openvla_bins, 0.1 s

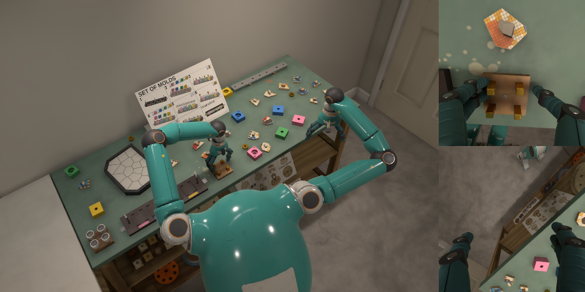R 459 -41 1555, 7 64 76, -98 -11 18, 126, tips 0 -75 146, 12 74 147, -12 74 147. L 4 80 1670, 5 65 76, 83 -45 33, 71, tips 0 44 146, 12 -45 146, -12 -43 146. Base. Camera 1354, -7 -64 -76

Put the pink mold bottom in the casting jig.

128 128 128 128 128 128 255 128 128 128 128 128 128 128 128 128 127 125 124 129 129 127 138 128 128 128 128 128 128 128 128 128 128 128 128
